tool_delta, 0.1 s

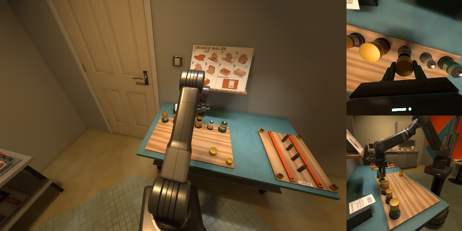R 216 658 772, -1 100 -1, 99 1 11, 45. Base. Camera 1540, 0 65 76, 100 0 0

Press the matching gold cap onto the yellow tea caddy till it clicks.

R502500506500501500490 B500500500
